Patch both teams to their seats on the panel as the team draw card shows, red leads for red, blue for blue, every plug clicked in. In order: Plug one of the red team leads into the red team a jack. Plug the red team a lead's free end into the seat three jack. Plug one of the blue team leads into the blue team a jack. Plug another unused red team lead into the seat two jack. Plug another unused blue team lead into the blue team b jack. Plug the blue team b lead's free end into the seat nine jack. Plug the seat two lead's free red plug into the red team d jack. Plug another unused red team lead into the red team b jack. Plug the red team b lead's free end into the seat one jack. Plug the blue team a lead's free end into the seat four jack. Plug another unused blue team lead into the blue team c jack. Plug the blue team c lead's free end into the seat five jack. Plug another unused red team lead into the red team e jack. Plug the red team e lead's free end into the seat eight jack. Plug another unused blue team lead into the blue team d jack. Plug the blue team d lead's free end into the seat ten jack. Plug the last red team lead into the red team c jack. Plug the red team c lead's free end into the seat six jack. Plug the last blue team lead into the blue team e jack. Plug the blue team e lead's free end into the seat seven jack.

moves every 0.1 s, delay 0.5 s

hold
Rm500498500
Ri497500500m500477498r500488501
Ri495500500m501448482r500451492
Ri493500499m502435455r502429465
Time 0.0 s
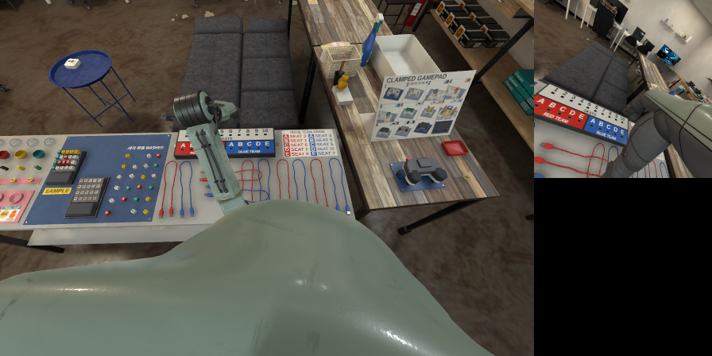C562 R461646372500600500524500597115t519487648i527625649m505626650r484626645e482653289

Rm502451449r503438437
Rm502478463r503470443
hold
Rm501498492r500500491
Ri499500500m500500494r500500498
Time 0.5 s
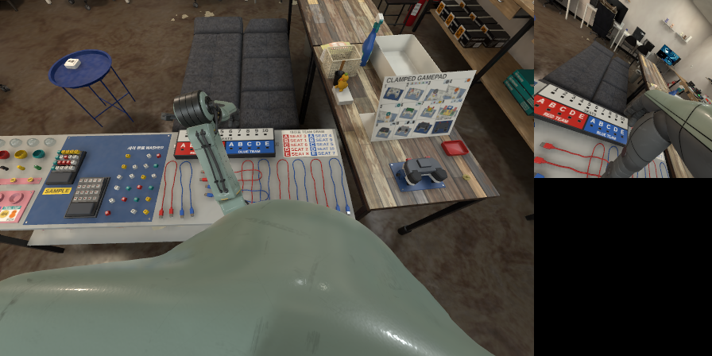C562 R461646372500600500524500597100t519487648i524625649m506588641r483594644e482653289

R498507501t500503501i500497500
R494518502500498501500t500507501i500494500
R490529503500496503500t500510501i500491500
R489538505501495504500t500511501i500490500
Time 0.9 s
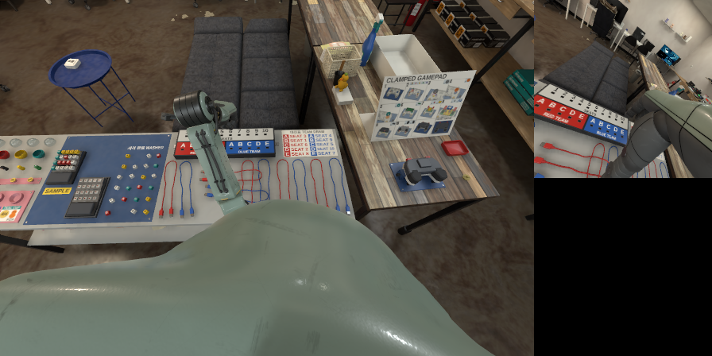C562 R461646372500600500524500597081t520487647i520621650m508553595r486548581e482653289

R487545506501493505500t500511500i500490500
R485550506501491507500t500511500i500489500
R484552506501490508500t500510500i500489500
R484552506501489509500t500510500i500489500
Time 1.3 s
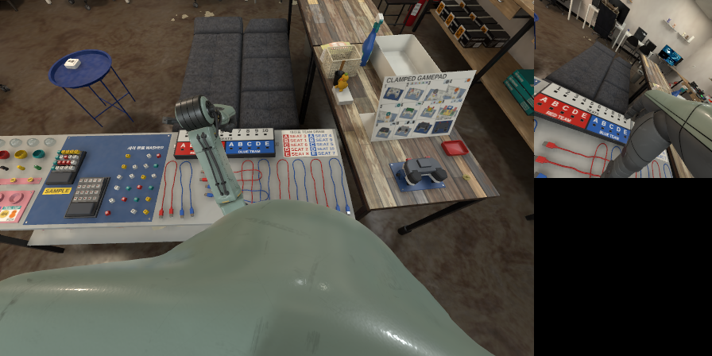C562 R459651373499600500521500598073t520492649i520615650m508553590r486548580e483654287

R485550507501489508500t500510500i500489500
R486548506501491507500t500509500i500489500
R487543506501493506500t500509500i500489500
R487536505502494505500t500510500i501489500
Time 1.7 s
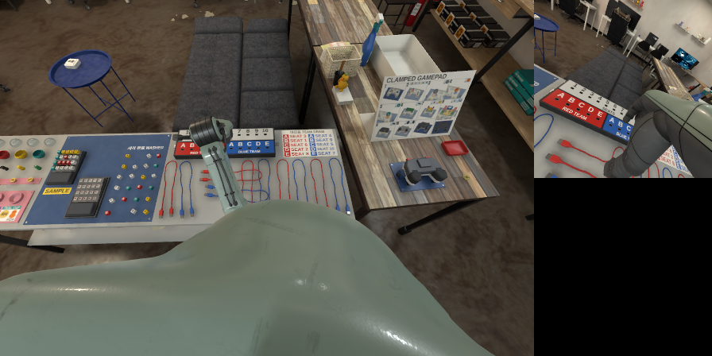C562 R452672375491600499510502600053t520506649i520602650m508553590r486548580e488658278

R488528505502496504500t500510500i500494500
R490522504501498503500t499510500i500494500
R493514503t500511500i500496500
R497505502t500505498i501491498m500500499r500500499
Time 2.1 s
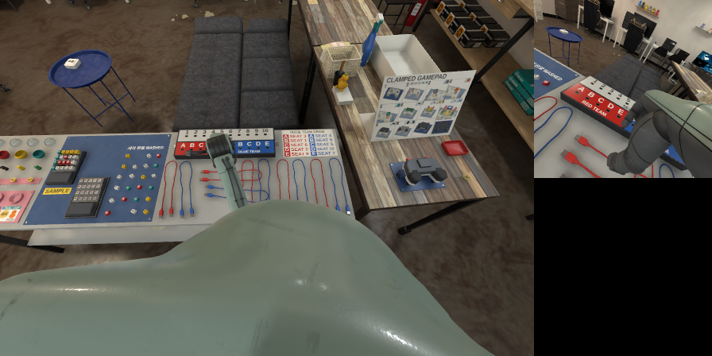C562 R445694378481598497494502600035t520517649i520589650m508553590r486548580e491660272

R499500501t502521494i504476493m500500497r500500497
Rt500501500i499500500m500499500r501500500
Rt500507499i500496499m500499500r500500499
Rt499493503i498514504m500500502r500500502
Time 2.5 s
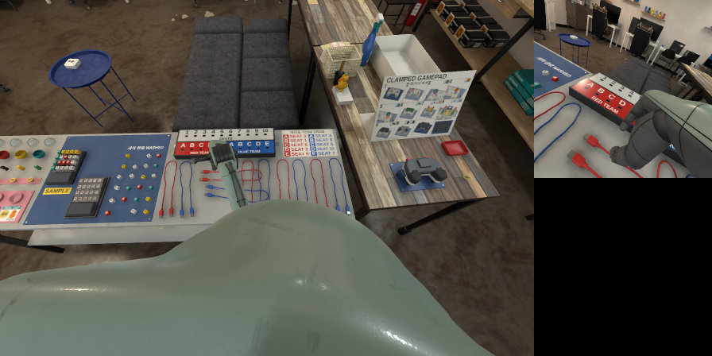C562 R440706380476597497489500599019t519528649i520580650m508553590r486548580e492660272

hold
Rr500500501
hold
R495504498499500505500t500499500
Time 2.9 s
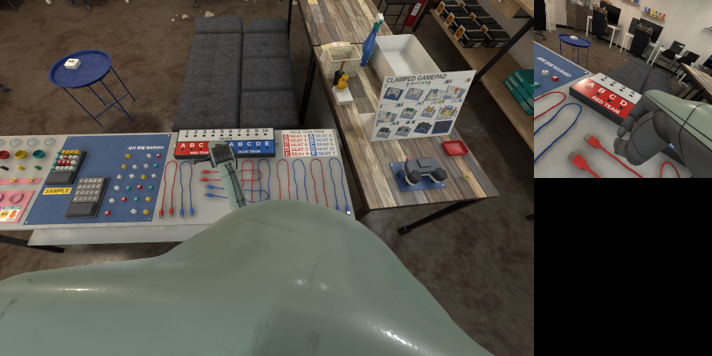C562 R439706380476597497489500599003t520539647i522570649m508552589r487548579e492660272

R486510495498499512500
R482516494498499517500
R483518494498500520500
R489520495498500518500
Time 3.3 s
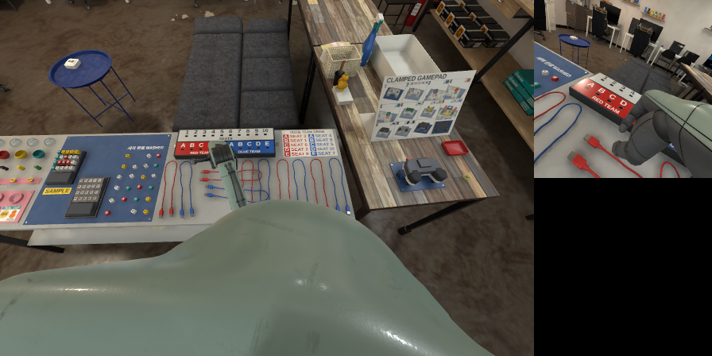C562 R439706380476597497489500599010t519536649i521577650m508553590r487548580e492660272

R494520497498500513500
R498518499499500507500
R500514500500500503500
R500508500
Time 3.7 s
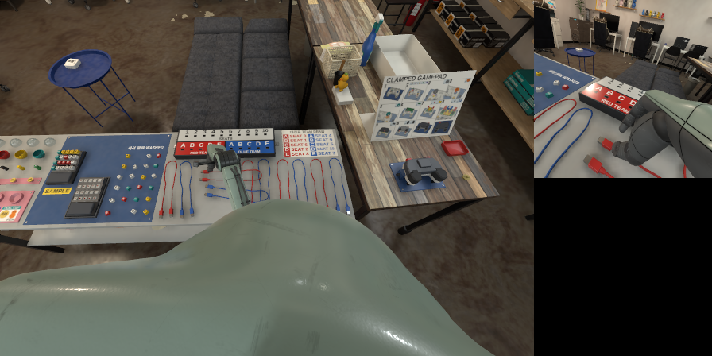C562 R432711378458590494487500599011t519535649i521577650m508553590r487548580e493661271

hold
hold
R499504498t498502500i500497500
R499501498t498505500i500494500
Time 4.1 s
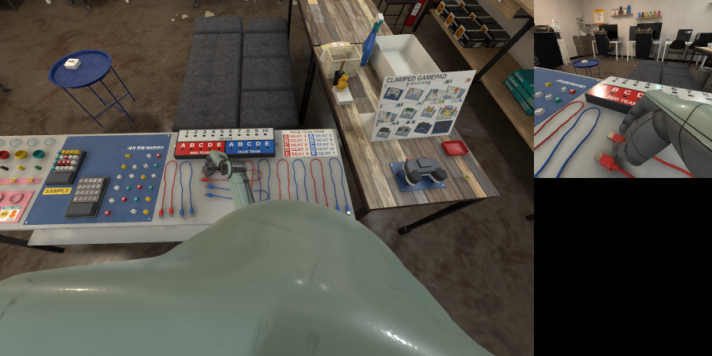C562 R429719377443582493487500599011t520535649i521577650m508553590r487548580e494661271

hold
Rt499505500i501493500
Rt499505500i501494500
Rt499506500i501493500
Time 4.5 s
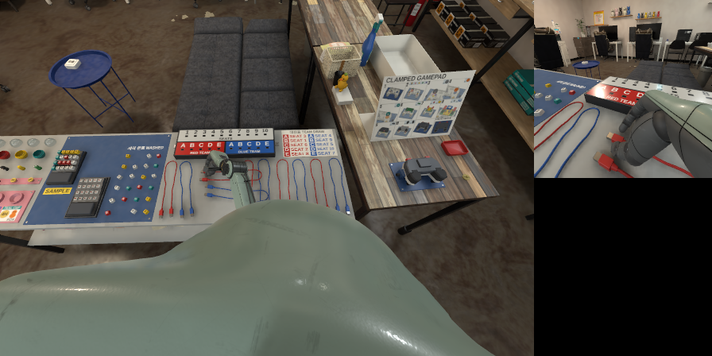C562 R429719378443582493487500599011t521535649i521577650m508553590r487548580e494661272

Rt499504498i501496498
Rt499509496i501491496m500500497r500500497
Rt500515495i502486494m500499496r500500496
hold
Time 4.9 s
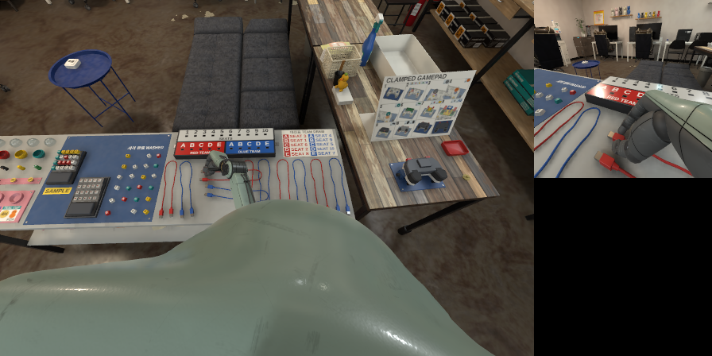C562 R429719377443582493487500599004t521538649i521571651m508553590r487548580e494661271

Rt500515496m500500496r500500496
Rt500514496m500500496
Rm500500496r500500497
Rm500500496r500501497
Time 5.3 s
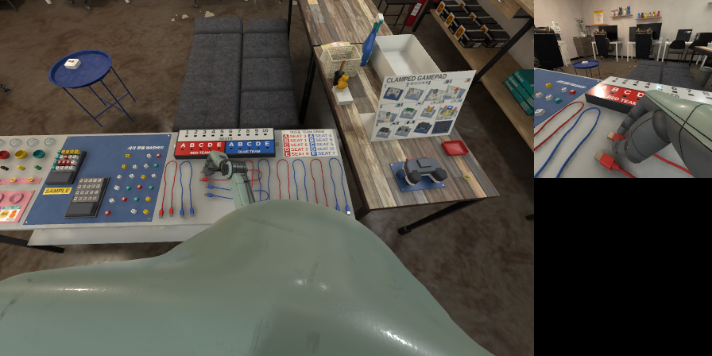C562 R429719377443582493487500599002t521539649i522568650m508553588r487548578e494661271

hold
Rm500500496r500501497
hold
Rm500500497r500501497
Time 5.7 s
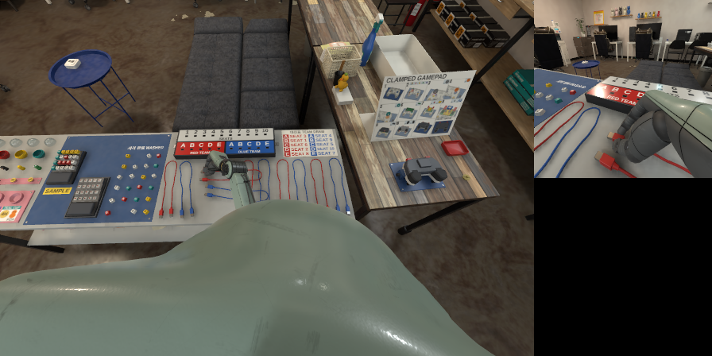C562 R429719377443582493487500599001t521540649i522568650m508552583r487548574e494661271

R500500500
R500492500m500501498r500501498
R500482500501499499500t501512496i502489496r500502499
R499472500506494496500t501507498i501493498m500502498
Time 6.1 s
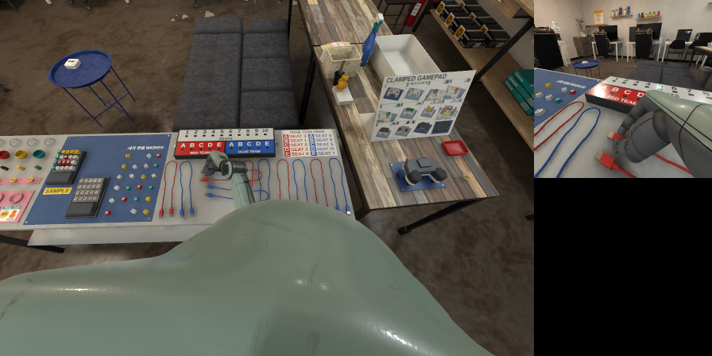C562 R429719377443582493487500599001t521540649i522568650m508552579r487550571e494661271

R496467501511489494500t502506498i501494498m500501500r500501500
R492468504513485492500r500499501
R489472507515483491500t502509498i501492498r500499500
R487477510515483490500t501507498i501493498
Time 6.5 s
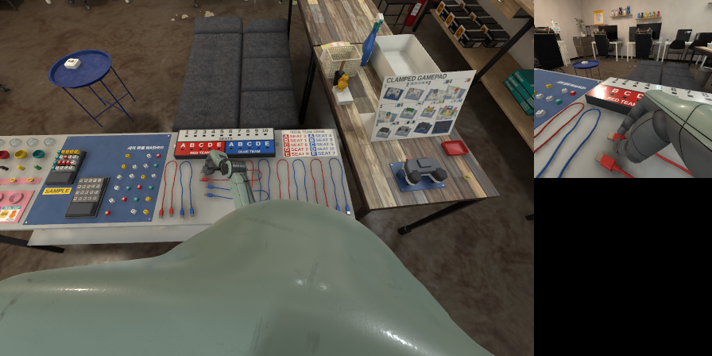C562 R429715377443582493487500599002t519540648i522568650m508553576r487551568e494661270

R485482510515483490500i501494498
R483484511515483491500t501506499m500499501r500500501
R483487511515483491500i501493498
R483488511516483491500
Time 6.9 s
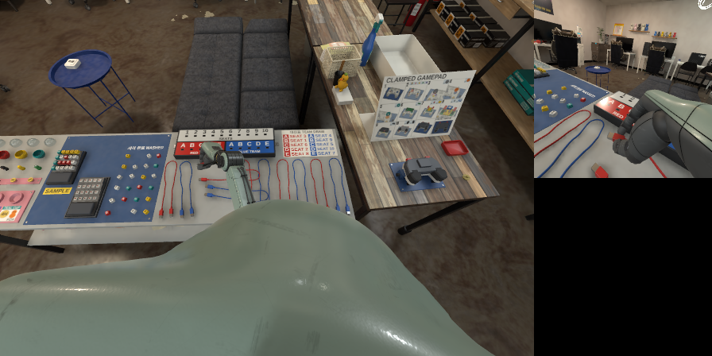C562 R427701379455589499465483592003t520540648i522569650m508554576r487551568e493661272

R483489512516483491500t501508498i501492498
R482491512515483491500t501510497i501491497m500501499r500500499
R482492512515483491500t501511497i502489497
R482494513516483491500t501512496i502488496
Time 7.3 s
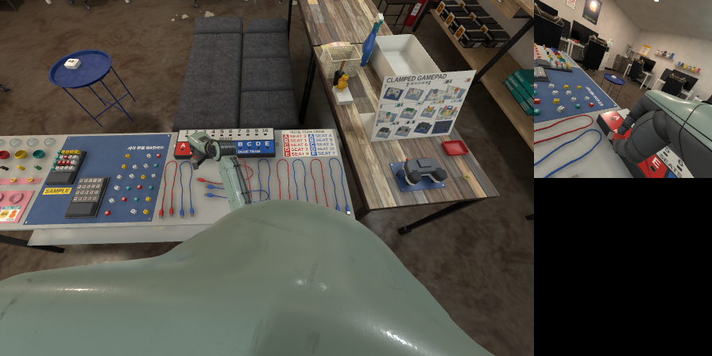C562 R421695384467594509442472577003t520540649i522569650m508554577r487551568e491659277

R480496514516483491500t501513496i502487495
R479499514515484491500t501514496i502486495
R479502515514484491500r500501500
R481505515513486492500
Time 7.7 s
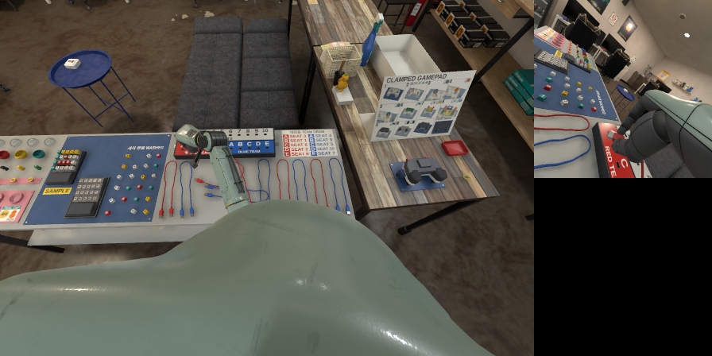C562 R413691390476594524420467551002t521540649i521569650m508554577r487551568e486656284

R483507513511489494500
R489511508508492496500
R495513504505495497500
R499509501t501511497i502488496m500500499
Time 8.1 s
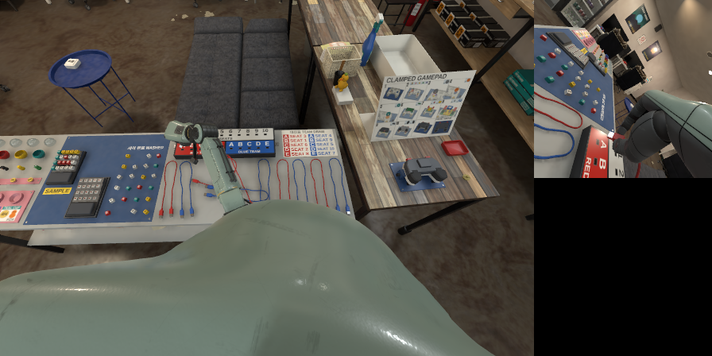C562 R405690397481589541407471521002t521540649i522569650m508554576r487551568e481651292

Rt501507498i501493498r500500499
Rt501506498i501494498m500499500r500499500
Rm500499501r500499501
hold
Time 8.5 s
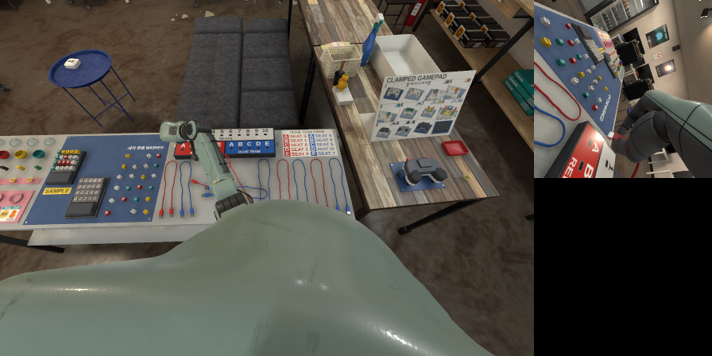C562 R398694402482584550402478502002t521541649i522569650m508554576r487552568e476646299

Rm500500501
R500501500
R500506500
R500511500
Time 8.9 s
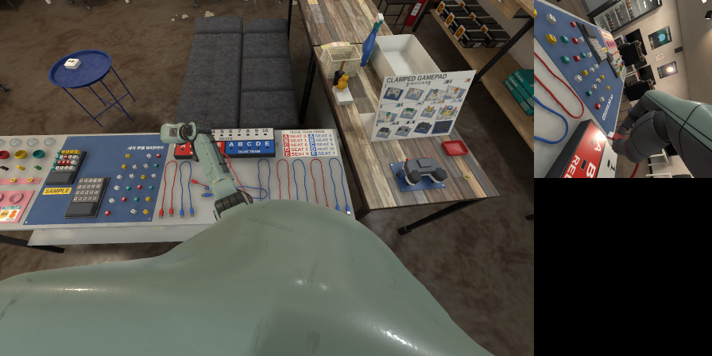C562 R398695402482584551402479501003t521540649i521569650m508554576r487551568e476645300

R500515501
R500515502
R500514501
R500512501
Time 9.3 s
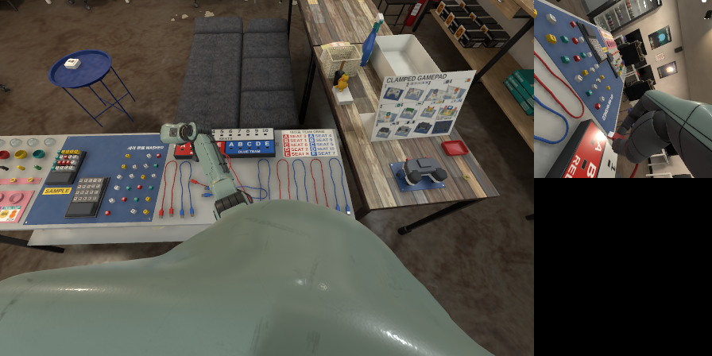C562 R398696403482584551402479501003t521540648i521569650m508553577r487551568e476645300

R500508500
R501505500
R502503502
R502501503
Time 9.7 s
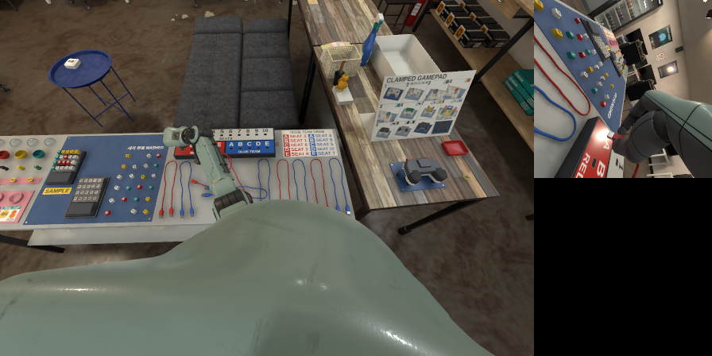C562 R398703403482584551402479501003t521540648i521569650m508554577r487551569e475644302

R502500503501500499500
R502501502503499497500
R500501500507497494500
R498502497511496491500t499506499m500500501r500500501
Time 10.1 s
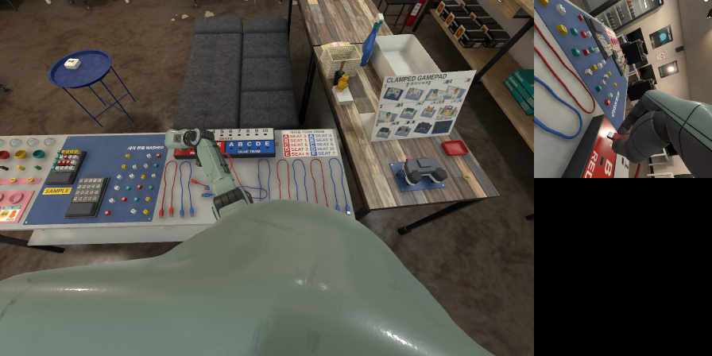C562 R398706403482584551402479501003t521540648i522569650m508554577r487551569e475644302

R497503494514495491500
R497504493515494492500
R498505493513496494500t499507498i501492498
R498506493510500497500t499508497i501491497m500500499r500500499
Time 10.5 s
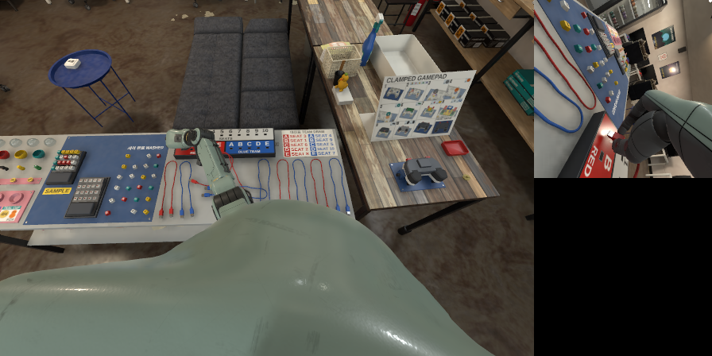C562 R399706405484583554402482499003t522540648i521570650m508554577r487551569e475643303

R497506494507506498500t501510497i502489496
R496507494503512498500t501511497i502487496
R496505497497514499500t502513496i502486495m500501499r500501499
R497504500491513500500i502486495
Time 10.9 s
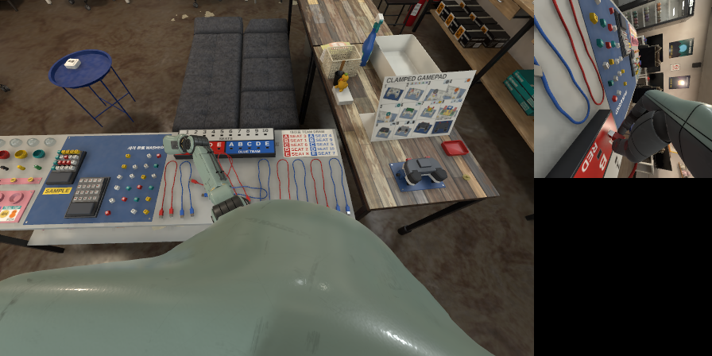C562 R398706403490572569401496489003t521540649i521570650m508553578r487551569e474647297

R500501502491506500500t502514496
R503501501493498500500
R505501501496495501500
R505502500498495501500
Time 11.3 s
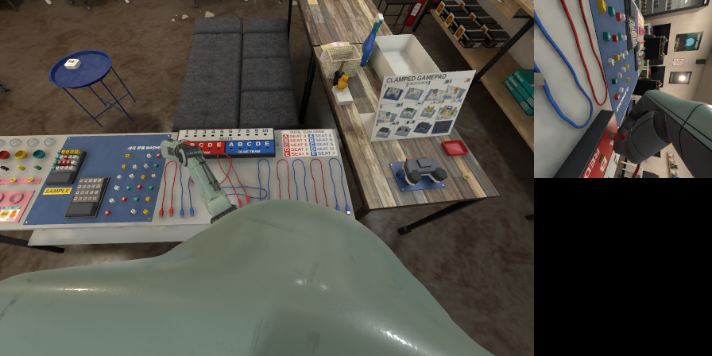C562 R397708401500566575400500501002t520540648i522569650m508554577r487551568e473650291

R504502500
hold
hold
R500503500t503516495i503481493m500499500r500499500
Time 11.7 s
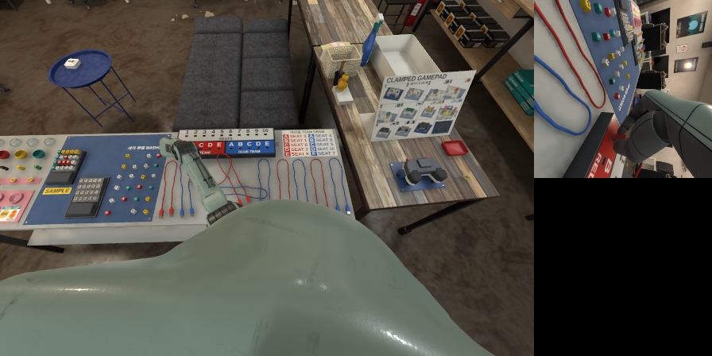C562 R397708401504574567400500506002t520541648i522569650m508554576r487552568e471648293

R498504500t505529488i506468485m500499501r500499501
R499505499500500500500t507540480i509458477
R500506499500500501500t507541480
R501509499499500502500i509459477m500500499r500500499
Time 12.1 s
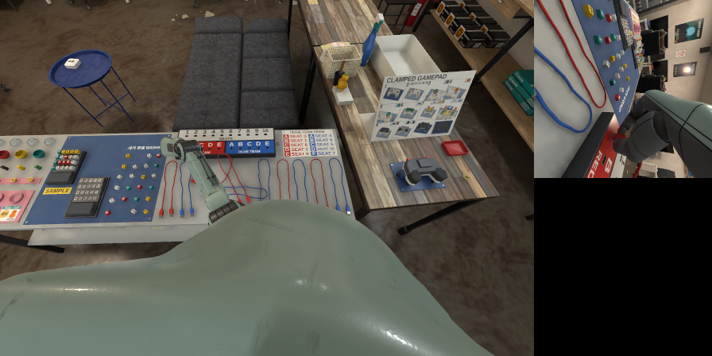C562 R398708401501574567400499503002t520541648i521570650m508554576r487552568e473648294

R502511499499500502500
R502512499499500502500i509458476r500501499
R503515500499500502500
R503516500499499502500
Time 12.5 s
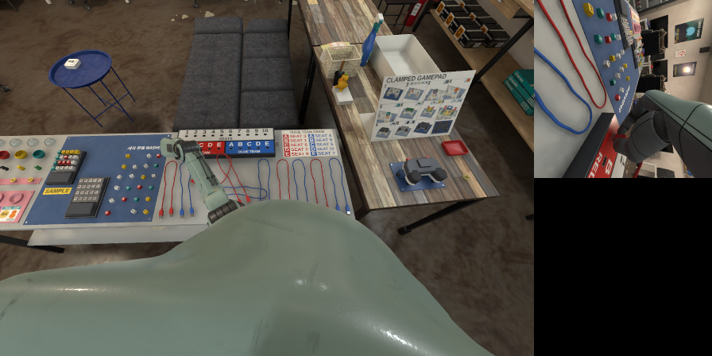C562 R397708401501574567400498503000t520542648i522569650m508553577r487551569e472648294

R502516499t507539480
R502516499498500500500
hold
hold
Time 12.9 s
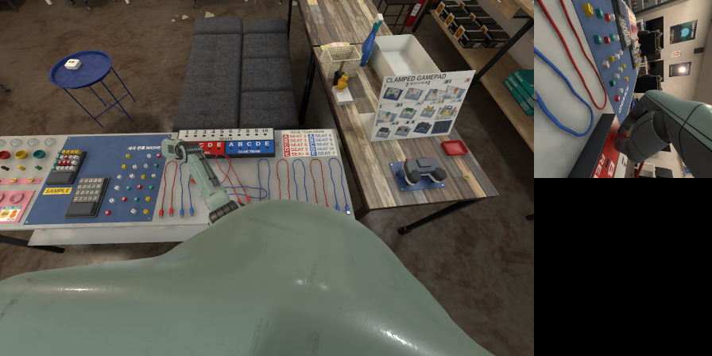C562 R397710401498574568400494503000t517543647i522569650m508554576r487552568e472648294

hold
R501512499t503521493i504477491
R501508500t500499500i500499500
R500504500i500501500
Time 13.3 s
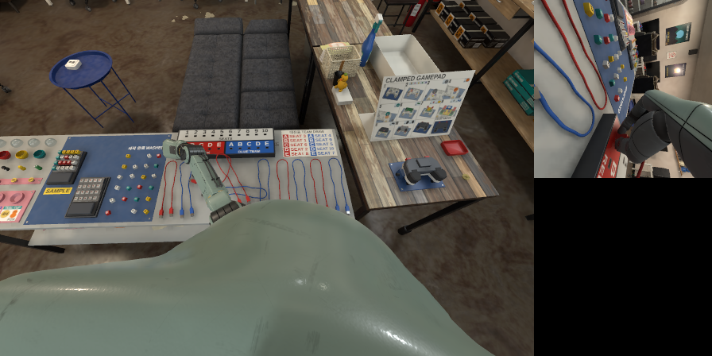C562 R396710402495573568400491503000t517543647i522569650m508554576r487552568e472648295

R500500500
R500498500t500500499i500501500
R500495500
R500489497t500496500i499504500m500500501r500500501
R500484493t502494501i499506499m500498504r500498505
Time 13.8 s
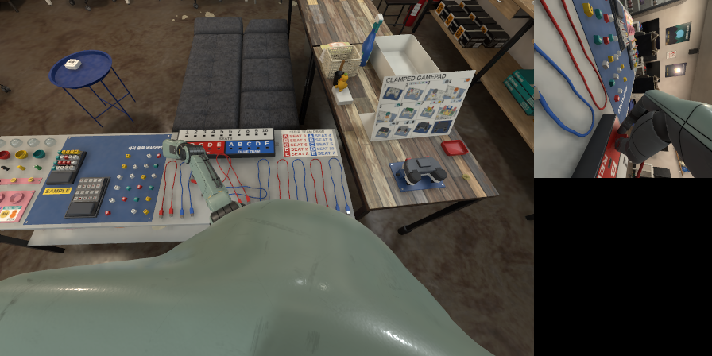C562 R397710401495573568400491503000t517542648i521570650m508554576r487552568e473648294

R500479489t502494501i499506499m500499508r500499506
R501474484t502497501i500503500m500499506r500499506
R501466479r500499506
R502462477499501501500m500500503r500498505
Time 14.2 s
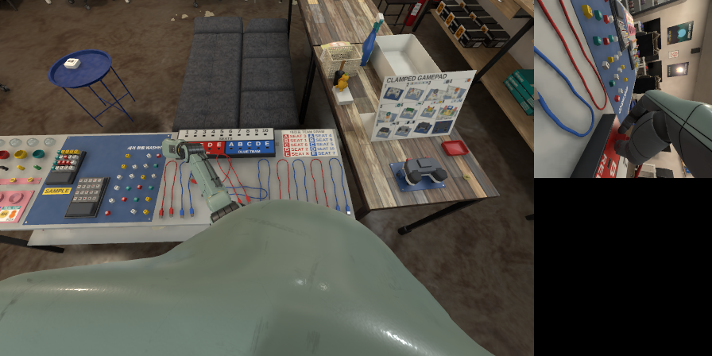C562 R397709400496574567400493502003t517540647i521572651m508554576r487552568e474649293

R502464480496507504500r500498505
R501470485494514507500
R503476488492518508500m499500503
R506482489491519509500
